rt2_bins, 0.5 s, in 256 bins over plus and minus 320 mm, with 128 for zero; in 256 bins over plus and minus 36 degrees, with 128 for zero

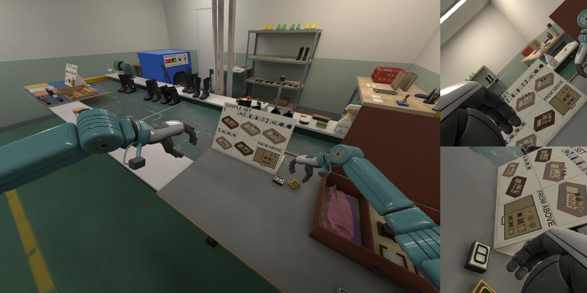R 588 -358 76, -1 0 -100, 89 45 0, 46, tips 15 16 124, 21 77 126, 4 77 125. L 500 108 304, 31 -28 -91, -66 62 -42, 41, tips 15 -19 124, 21 -75 125, 4 -75 125. Base. Head 0 37. Camera 129 0 591, 80 0 -60, 0 -100 0

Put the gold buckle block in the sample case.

0 128 128 126 128 128 128 136 128 128 128 128 128 128 128 128 128 128 128 128 128 128 128 145 128 128 128 128 128 128 128 128 128 128 128 128 128 128
